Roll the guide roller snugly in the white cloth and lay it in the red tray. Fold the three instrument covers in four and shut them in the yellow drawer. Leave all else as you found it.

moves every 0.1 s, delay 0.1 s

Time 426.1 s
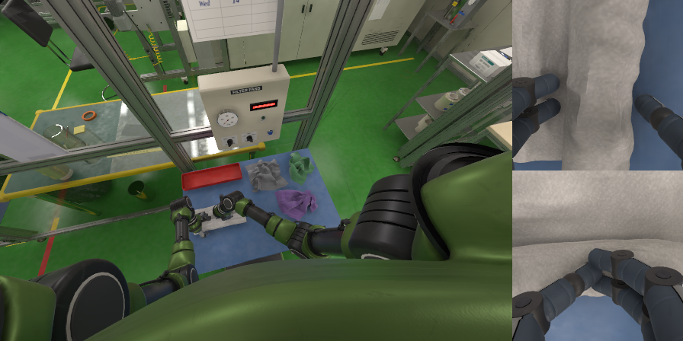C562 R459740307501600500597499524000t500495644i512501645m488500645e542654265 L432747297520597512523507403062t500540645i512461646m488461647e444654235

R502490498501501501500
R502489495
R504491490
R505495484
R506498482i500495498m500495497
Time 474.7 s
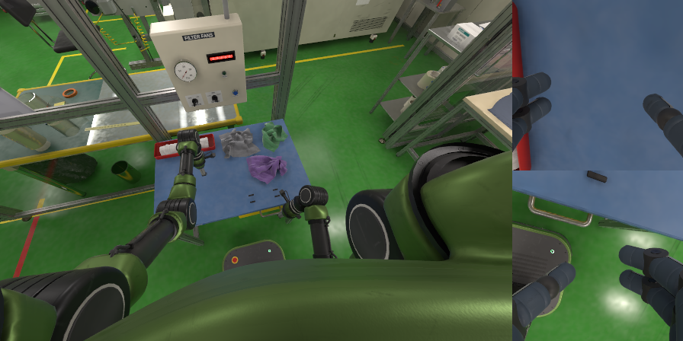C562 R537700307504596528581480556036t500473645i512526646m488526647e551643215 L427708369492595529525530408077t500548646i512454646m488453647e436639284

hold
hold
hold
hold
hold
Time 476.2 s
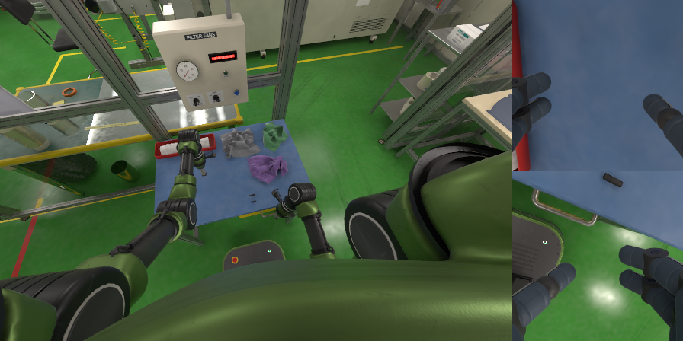C562 R531704308514596524569473568036t500473645i512526646m488526647e563647224 L429708369492595529525530408077t500548646i512454646m488453647e438639284

R476516499497483486500
R482517497502482488500
R488519495506481490500
R492520493509480492500
R495522492509480493500
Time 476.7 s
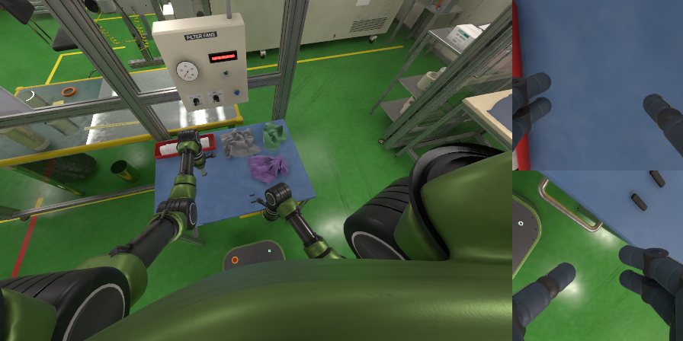C562 R524711307524592532543461581036t500473645i512526646m488526647e570649234 L429708369492595529525530408077t500548646i512454646m488453647e439639283

R496522492509479493500
R497523492509479493500
R497523492510480492500
R498523492510480493500
R499524493510482494500
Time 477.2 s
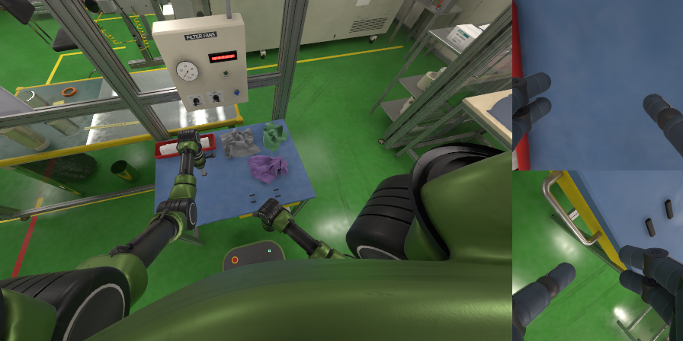C562 R523721304522583551513446583036t500473645i512526646m488526647e578648236 L429708369492595529525530408077t500548646i512454646m488453647e438639284

R500525494510483496500
R500527496510485498500
R502528496510487499500
R503529497510488500500
R503529497510489500500
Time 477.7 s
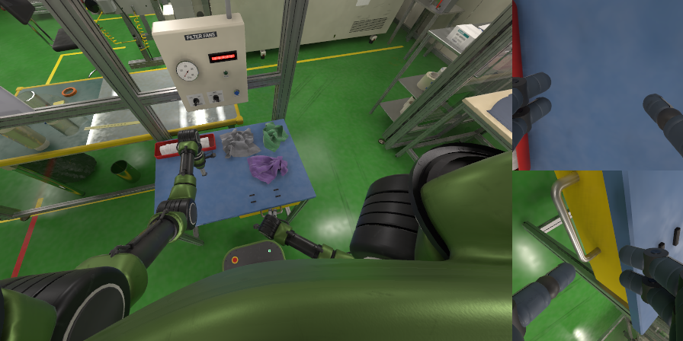C562 R523732303512574566494434575036t500473645i512526646m488526647e584646240 L429708369492595529525530408077t500548646i512454646m488453647e438639284

R503529498510488500500
R503528498510489500500
R502520498507492500500
hold
hold
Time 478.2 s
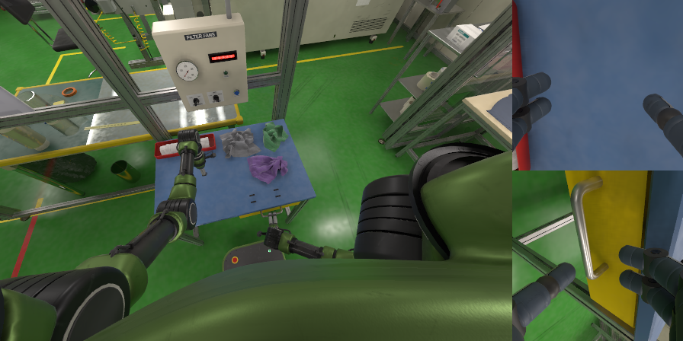C562 R524742303503566575484426565036t500473645i512526646m488526647e586646244 L429708369492595529525530408077t500548646i512454646m488453647e438639284

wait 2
R501504501t500501500m500499500
R501509504t500504499i500497499m500497499
R501513506t500503500i500497500m500497500
R501514506i500499500m500498500
R501514506t500505499i500496499m500496499
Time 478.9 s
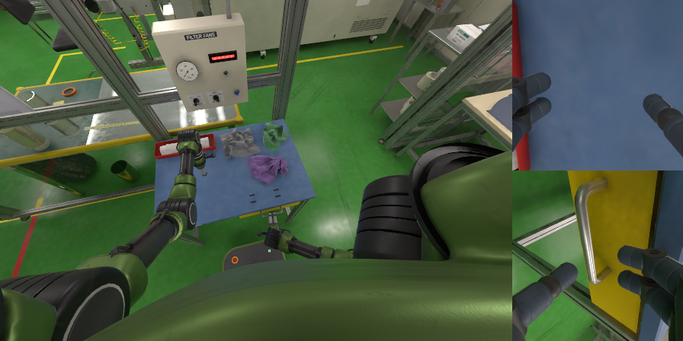C562 R524745305503566575484426565031t500475645i512524646m488523646e583647243 L429708369492595529525530408077t500548646i512454646m488453647e438639284

R500513506t500501500i500500501m500499500
R500512506t500504499i500497499m500497499
R501510506t500500501i500501500m500500501
R501508507t500504499i500497499m500497499
R501507508t500498501i500500501m500501501
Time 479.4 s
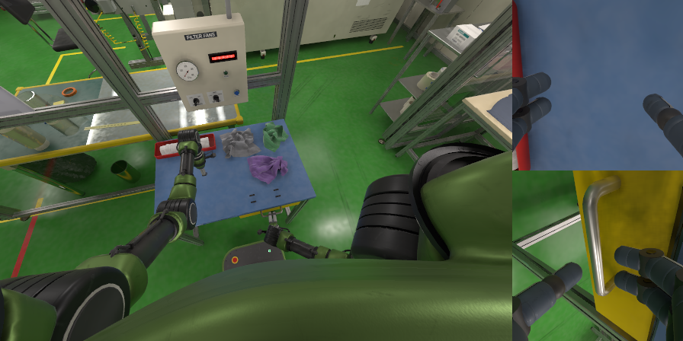C562 R524750308503566575484426565026t500479645i512522646m488521646e579649242 L429708369492595529525530408077t500548646i512454646m488453647e438639284

R500507508
R501507507
R500507507
R500506507
R500504505
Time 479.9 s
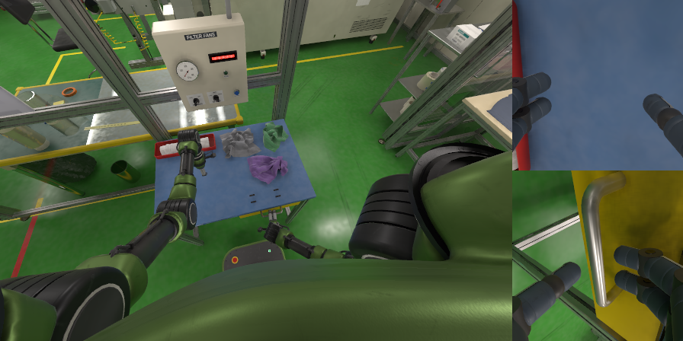C562 R524754311503566575484426565028t500477645i512522647m488522647e575650242 L429708369492595529525530408077t500548646i512454646m488453647e438639284

hold
hold
hold
Rt500504500i500496500m500495500
Rt500505500i500495500
Rt500505500i500495500m500494500
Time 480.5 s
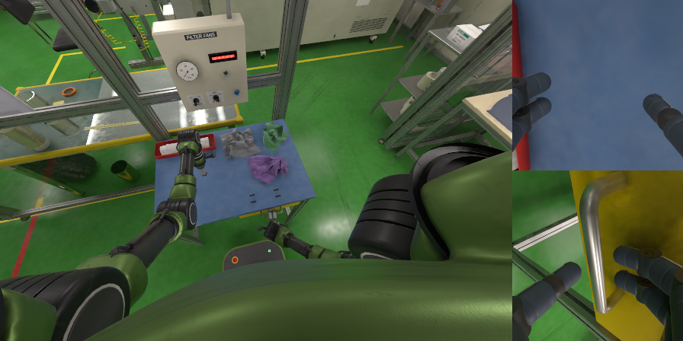C562 R524754312503566575484426565023t500480646i512520647m488519647e574650242 L429708369492595529525530408077t500548646i512454646m488453647e438639284

Rt500505500i500495500m500494500
Rt500505500i500495500m500494500
Rt500505500i500495500m500494500
Rt500505500i500495500m500494500
Rt500503500i500495500m500499500
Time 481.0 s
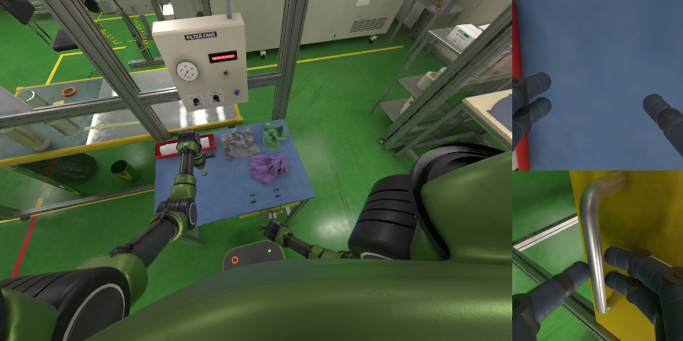C562 R524754312503566575484426565009t500486646i512512647m488512648e574650242 L429708369492595529525530408077t500548646i512454646m488453647e438639284

Rt500500499i500495500
Rt500506497i500496498m500493497
Rt500518491i500487494m500483493
Rt500528485i500479489m500476488
Rt500530483i500477488m500474487
hold
Rm500474487
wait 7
R500499497
R501499494
R502499490
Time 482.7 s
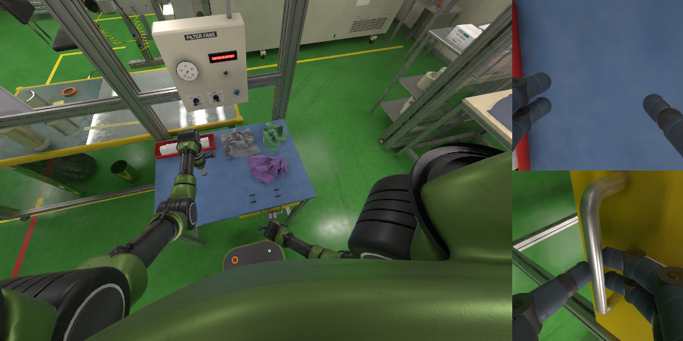C562 R524755312503566575484426565005t500489644i512510646m488511647e574650242 L429708369492595529525530408077t500548646i512454646m488453647e438639283

R503499487
R504499484
R504499482
R504499481499500500500
R505498479498500499500
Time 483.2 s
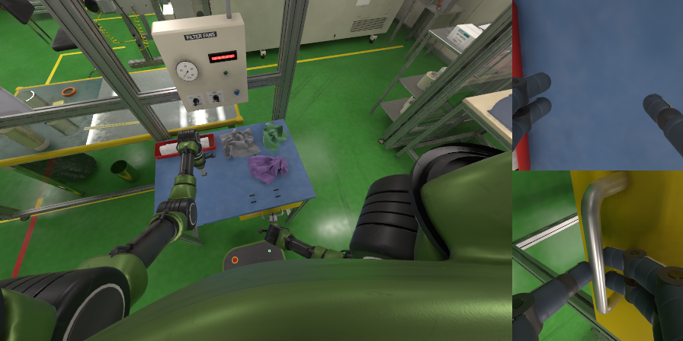C562 R526755307503566575484426565005t500489644i512511647m488512647e578649243 L429708369492595529525530408077t500548646i512454646m488453647e438639283

R505498478497500499500
R505498477496500499500
R505499476496500499500
R506499476496500499500
R506498475496500499500
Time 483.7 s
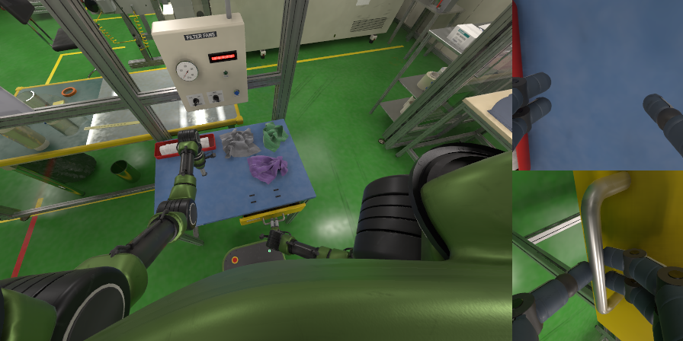C562 R527755300504569573483429568005t500489644i512511647m488512647e583648245 L429708369492595529525530408077t500548646i512454646m488453647e438639283

R506498475495500499500
R506498474494500499500
R506499474494500499500
R506499474494500499500
R506499474493501499500
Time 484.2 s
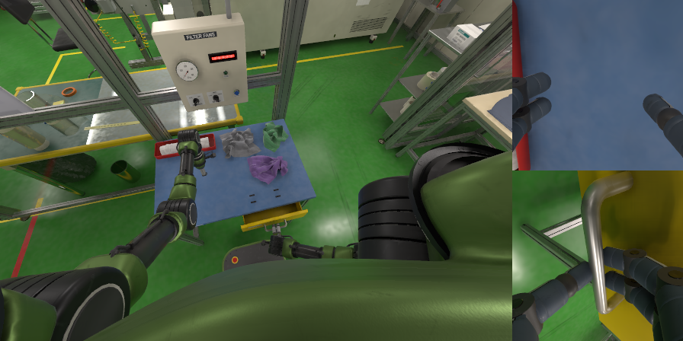C562 R530754291505573568482434573005t500489644i512511647m488512647e588646249 L429708369492595529525530408077t500548646i512454646m488453647e438639283

R506498474493501498500
R506498473493500498500
R506499473493500498500
R506499473493500499500
R506499474493500499500
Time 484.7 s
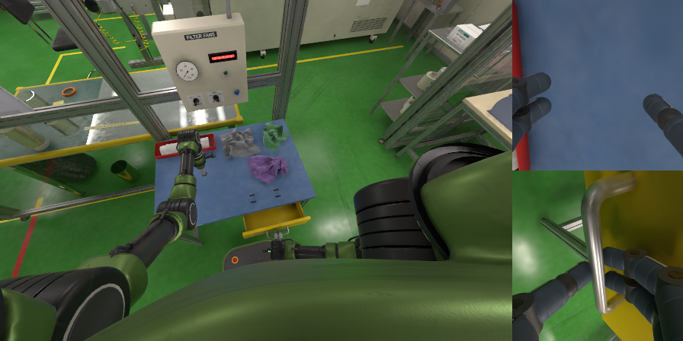C562 R532754281507579561481441578005t500489644i512511647m488512647e591645256 L429708369492595529525530408077t500548646i512454646m488453647e438639283

R506499474493500499500
R505499478494500498500
R503499484
R502500491497500499500
hold
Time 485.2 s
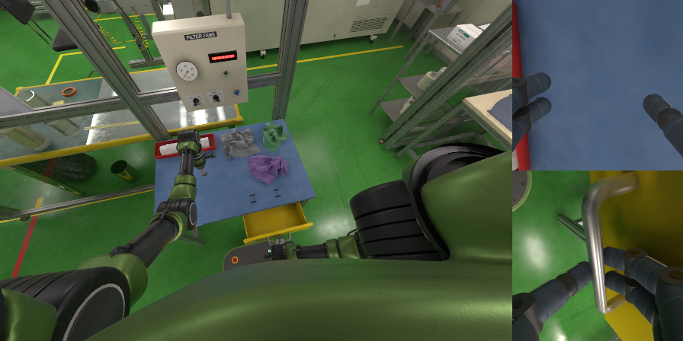C562 R534754274508582556480446582005t500489644i512511647m488512647e592645261 L429708369492595529525530408077t500548646i512454646m488453647e438639283

hold
hold
hold
R501500494
R502500492498501500500
R502500490
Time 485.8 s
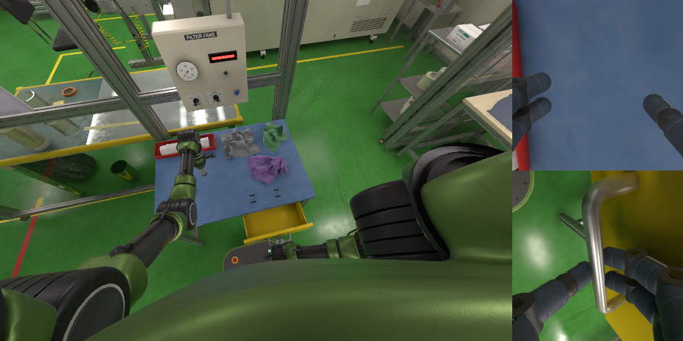C562 R534754274508583556480447582005t500489644i512511647m488512647e593645261 L429708369492595529525530408077t500548646i512454646m488453647e438639283

R502500490
R502500489498500500500
R503500489
R503500489497500500500
R502500489
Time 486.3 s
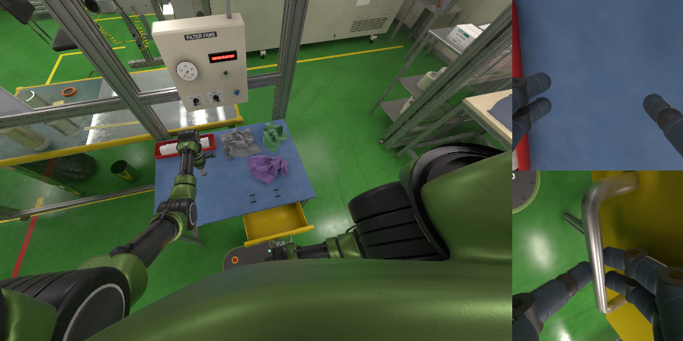C562 R534754271508584554480448583005t500489644i512511647m488512647e593644265 L429708369492595529525530408077t500548646i512454646m488453647e438639283

R502500489497500499500
R502500489
R502500490
R502501490498501500500
R503501489497501500500
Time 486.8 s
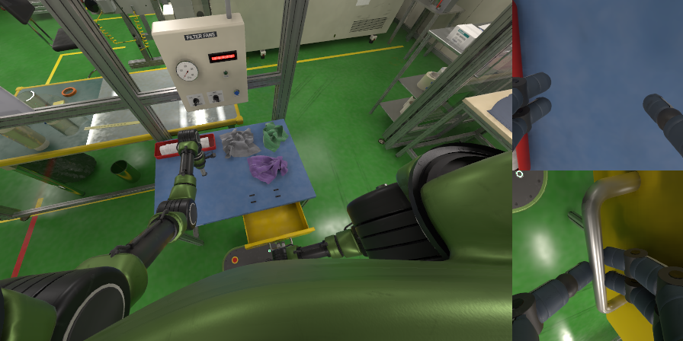C562 R535754268509584553479450584005t500489644i512511647m488512647e592644268 L429708369492595529525530408077t500548646i512454646m488453647e438639283

R503501489
R503501489497500500500
R503501490
R503501489497500500500
R503501489
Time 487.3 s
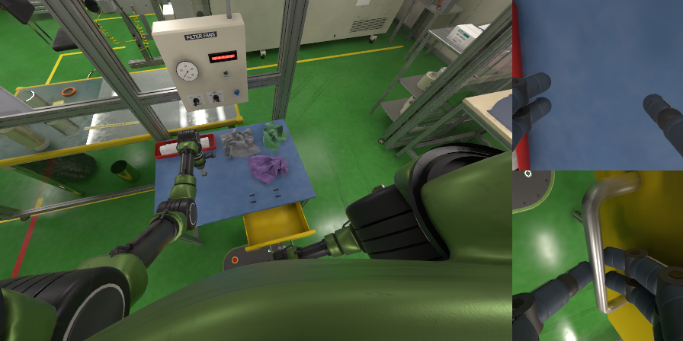C562 R536754264509586551479452585005t500489644i512511647m488512647e592644271 L429708369492595529525530408077t500548646i512454646m488453647e438639283

R503501489497501499500
R502501490
R502501490
R503501490498500500500
R503501489497500500500
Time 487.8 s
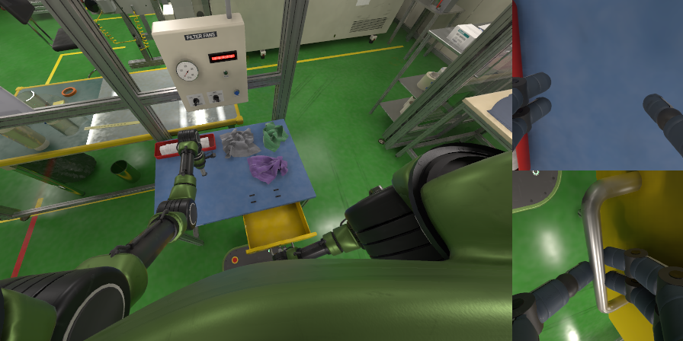C562 R537754261510587549479454586005t500490644i512511647m488512647e590644274 L429708369492595529525530408077t500548646i512454646m488453647e438639283

R503501489
R503501489
R503501490498500500500
R502501491
R502502494498500500500
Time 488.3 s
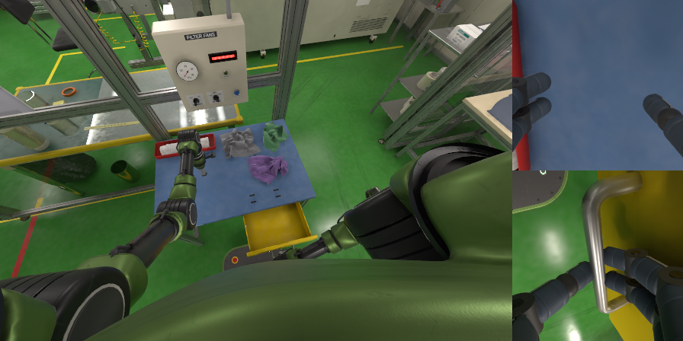C562 R538754258510588547479455587005t500490644i512512647m488512647e589644277 L429708369492595529525530408077t500548646i512454646m488453647e438639283

hold
hold
R501501497
hold
R500500499500500500500
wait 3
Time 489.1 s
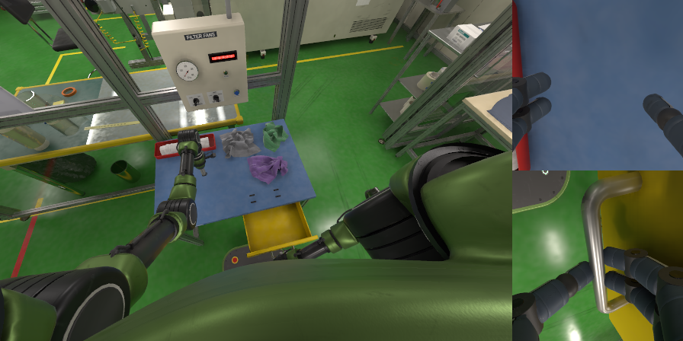C562 R537754258510588547479455587005t500489644i512511647m488512647e589644278 L429708369492595529525530408077t500548646i512454646m488453647e438639283

R500500499500500500500
hold
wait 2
Rt500525485i500478489m500476488
R500500498499500500500t500512495i500490496m500489496
R501501497498501500500t500499500i500501500m500500501
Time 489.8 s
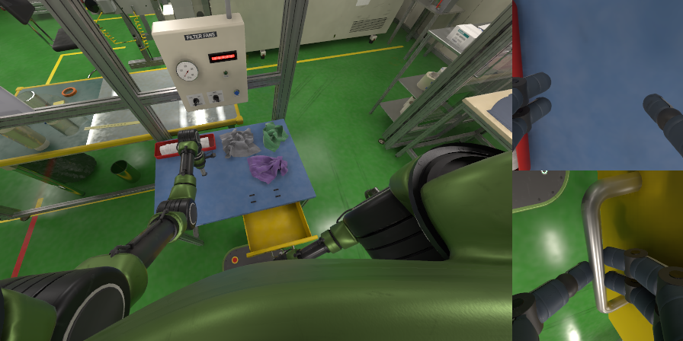C562 R537754258510587548479455587005t500489644i512511647m488511647e589644278 L429708369492595529525530408077t500548646i512454646m488453647e438639283

R501502496t500498500i500502500m500502500
Rt500497500i500502500m500502500
Rt500496500i500502500m500502499
Rt500495500i500503499m500503499
Ri500503499
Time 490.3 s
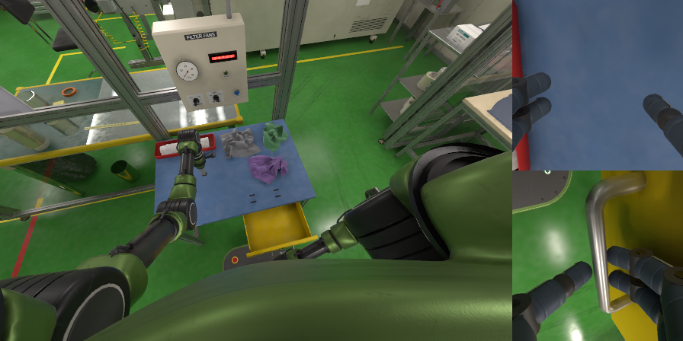C562 R538754258510588546479457588016t500484645i512517647m488518648e589644278 L429708369492595529525530408077t500548646i512454646m488453647e438639283

Rt500497501m500502499
Rm500501499
Ri500499500m500500499
Rt500499500i500499500m500499500
hold
R500499499
R500497498
R499495498500500499500
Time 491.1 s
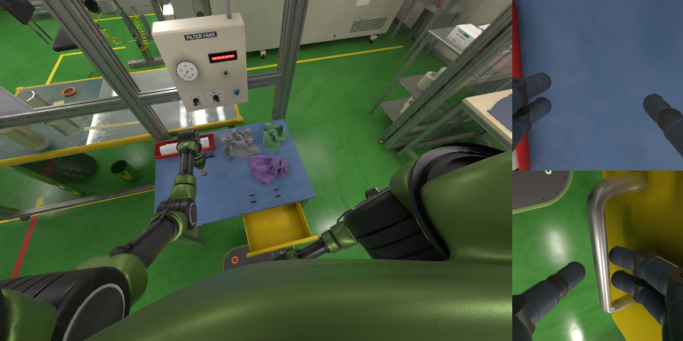C562 R538754258510588546479457588020t500481645i512518647m488518647e589644278 L429708369492595529525530408077t500548646i512454646m488453647e438639283

R498493497499501498500
R497490497499502496500
R496486497498502495500
R495481497498502495500
R495477497498502495500
